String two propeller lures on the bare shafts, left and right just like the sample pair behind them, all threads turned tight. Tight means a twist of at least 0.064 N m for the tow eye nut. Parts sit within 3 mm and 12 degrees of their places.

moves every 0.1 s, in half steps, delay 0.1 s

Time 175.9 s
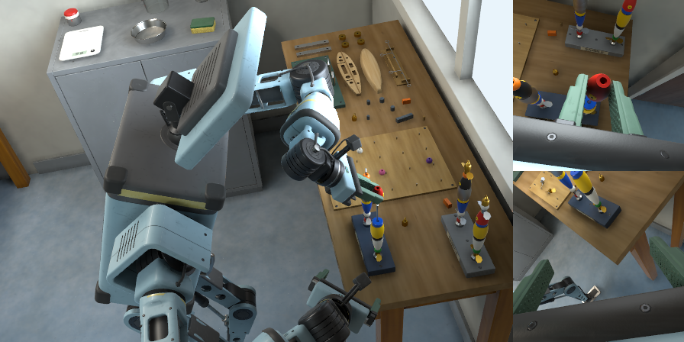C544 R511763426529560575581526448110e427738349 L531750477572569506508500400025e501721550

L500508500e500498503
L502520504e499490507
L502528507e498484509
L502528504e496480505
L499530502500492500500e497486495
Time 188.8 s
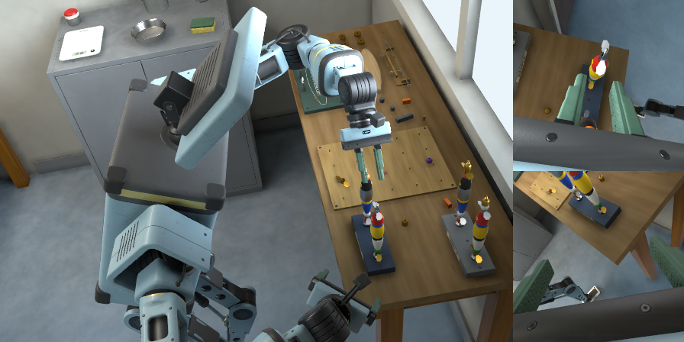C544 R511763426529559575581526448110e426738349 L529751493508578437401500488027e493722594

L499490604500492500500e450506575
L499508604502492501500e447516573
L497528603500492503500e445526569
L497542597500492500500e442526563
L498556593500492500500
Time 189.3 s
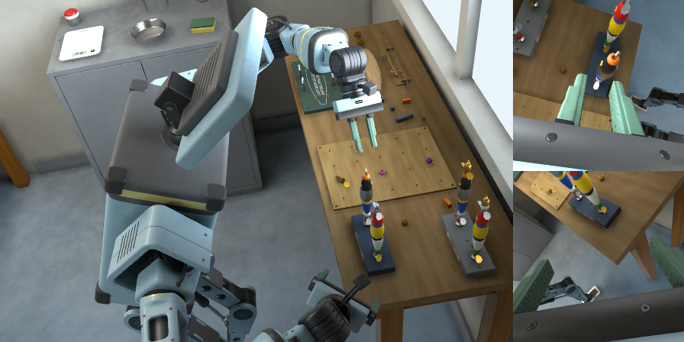C544 R511763426529559575581526448110e426738349 L529753521512577438402500481027e480725614

L497560587500492500500
L497566587502492501500
L498562586502492501500
L497562587500492500500
L499564588500492500500
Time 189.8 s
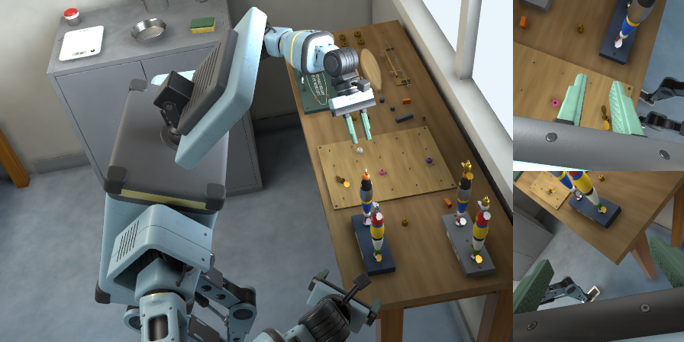C544 R511763426529559575581526448110e426738349 L529769545517578439404500473027e464733628

L499562588500492500500
L497562587500492500500e451510523
L497562587500492500500e454506519
L498560586502492501500
L498558580502492501500
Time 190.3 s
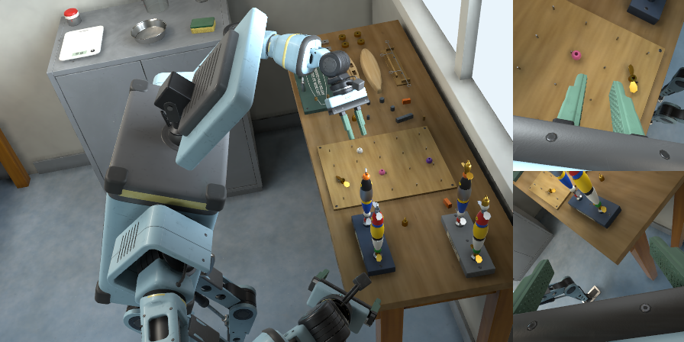C544 R511763426529559575581526448110e427738349 L529785568521577440406500466027e450738635

L498550567500494500500
L498534547500496500500
L500520528
L501510511
L500502503
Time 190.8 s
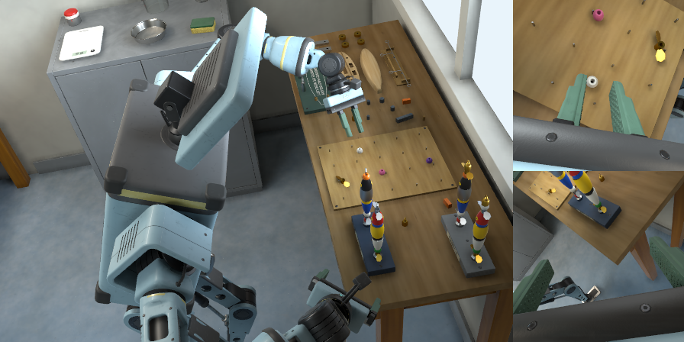C544 R511763426529560575581526448110e426738349 L530795582524577441407500462027e444740637

hold
hold
L507520488501498498500
L513540477
L512550476
L508546486
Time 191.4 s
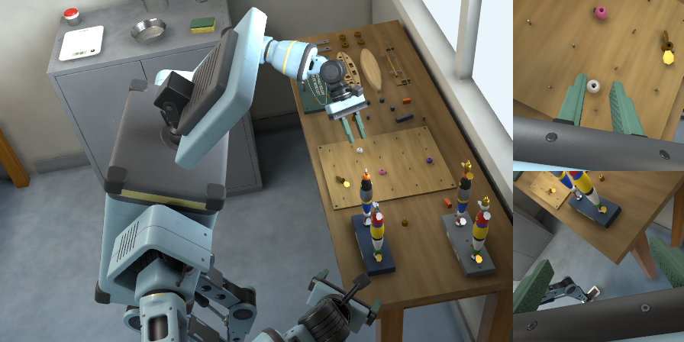C544 R511763426529560575581526448110e426738349 L531801579524578442408500462027e446741636

L503540492
L501528498
L500516500
hold
hold
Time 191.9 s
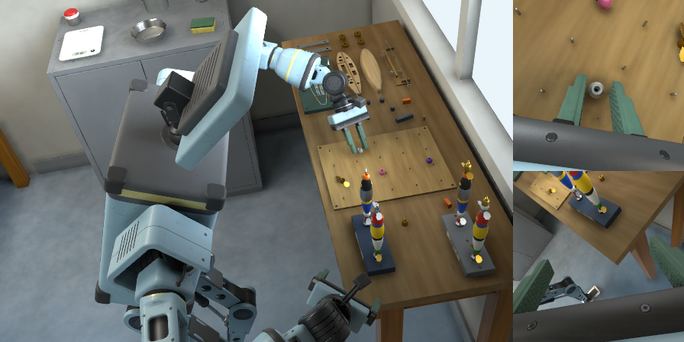C544 R511763426529560575581526448110e427738349 L532809577525578442408500461027e449744635

hold
L500500500500500500496
hold
L500500500500500500496
hold
L500500500500500500496
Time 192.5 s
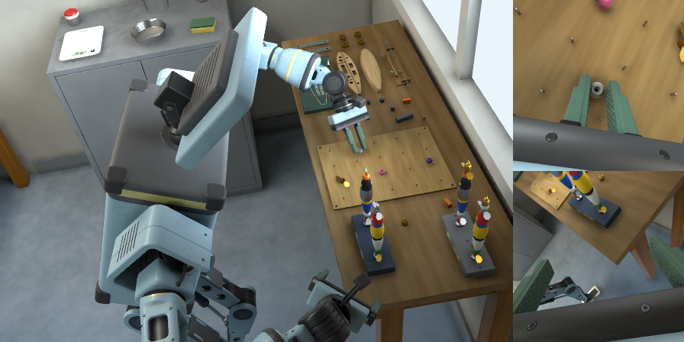C544 R511763426529560575581526448110e427738349 L532809577525578442408500461019e449744635

hold
L500500500500500500496
hold
L500486500
L500462497
L502442481500496500500e498476503
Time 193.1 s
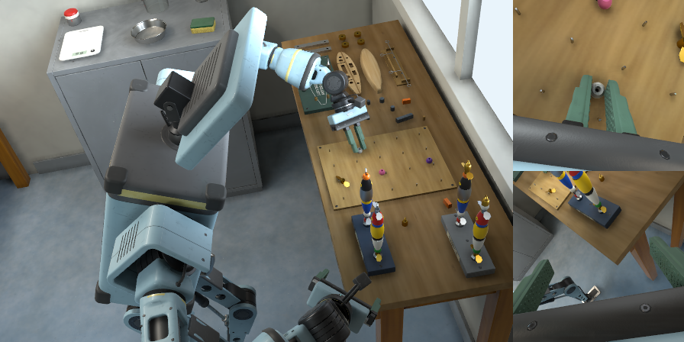C544 R511763426529560575581526448110e427738349 L532808577524578442408500461016e449744635

L503432454500488500500
L504428431500482500500
L502430420500478500500
L505428417500476500500
L503428416500476500500
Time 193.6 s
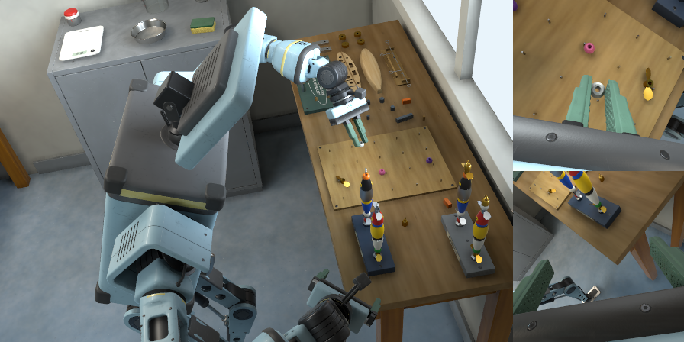C544 R511763426529560575581526448110e427738349 L532790565531578446413500451016e450739635

L503428416500476500500
L503430416497476500500e550472476
L503430416497476500500
L503430416500476500500
L502430417500476500500
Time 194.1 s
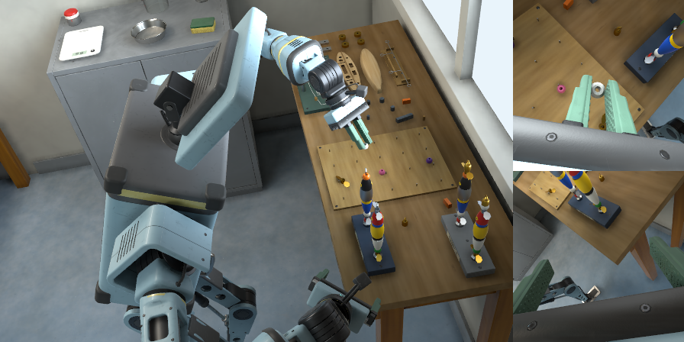C544 R511763426529560575581526448110e427738349 L532771542542578453426500433016e462732629

L502428417500474500500
L502434414500474500500e570446431
L504440408500474500500
L502452404500474500500
L501464399498474499500
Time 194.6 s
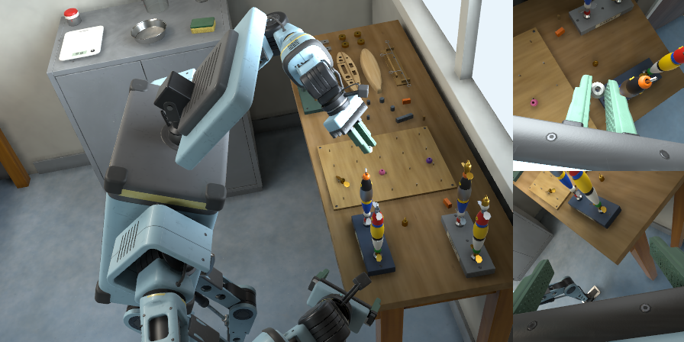C544 R511763426529560575581526448110e427738349 L532754519552578465443500418016e481720611

L501482396498476499500e559464388
L501496393500476500500e550464379
L501504396500476500500
L499508399498478499500
L499512418498482499500
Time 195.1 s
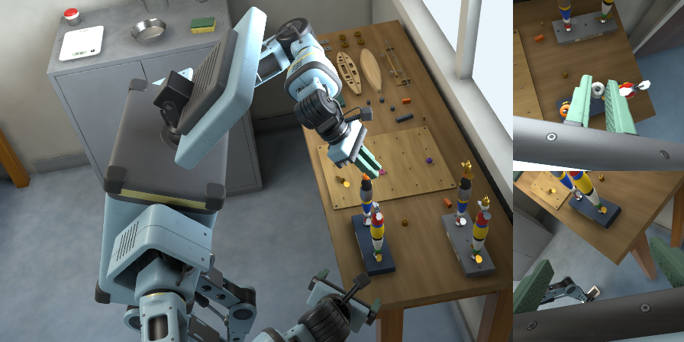C544 R511763426529560575581526448110e426738349 L532749491558578477463500407016e495711580

L499506440500486497500
L499502466
L500500487500498500500
L501500498
hold
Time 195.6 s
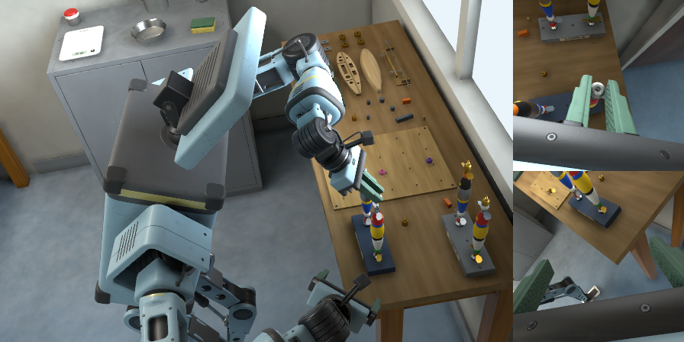C544 R511763426529560575581526448110e426738349 L531751477561578484474500404016e498710563

hold
L497510500
L496520502e500500500
L499526502e501504498
L499526502
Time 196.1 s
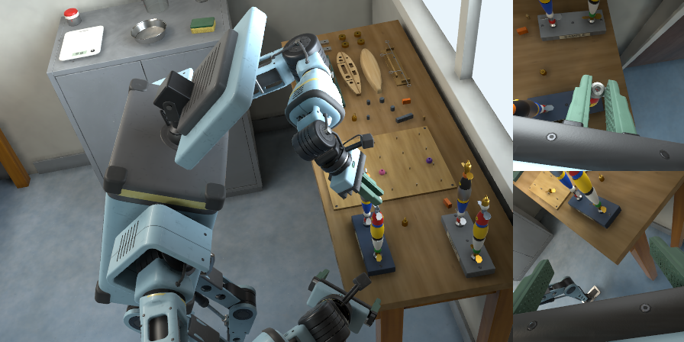C544 R511763426529560575581526448110e426738349 L531754477561578484474500403016e498711563

L500526500
L500526500
L500516500
hold
hold
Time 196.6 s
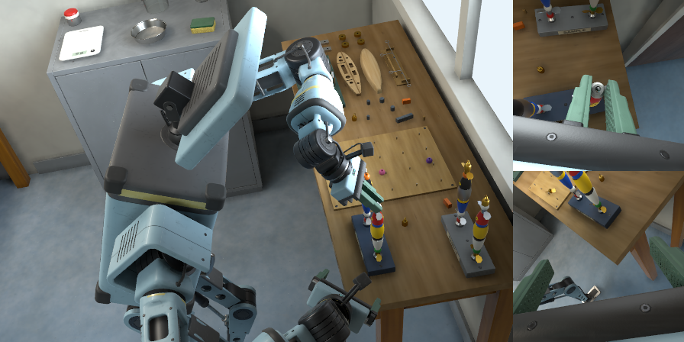C544 R511763426529560575581526448110e426738349 L531759477561578483474500404016e499714563

L500500500500500500540
L500500500500500500540
L500500500500500500540
L500500500500500500532
hold
hold
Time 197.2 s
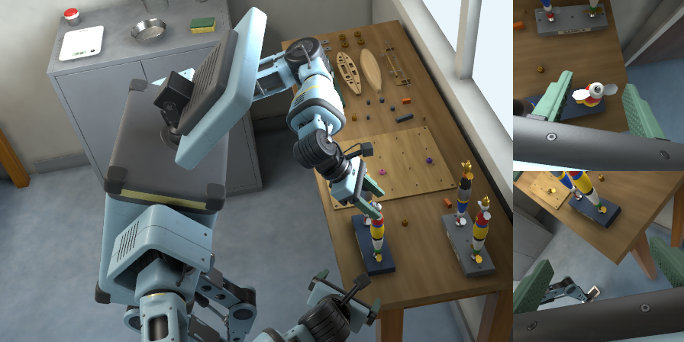C544 R511763426529560575581526448110e426738349 L531759477561578483474500404065e499714563

L496500502
L477500507
L455500515500498500500
L442508531500494500500
L443520546500486500500e497498523
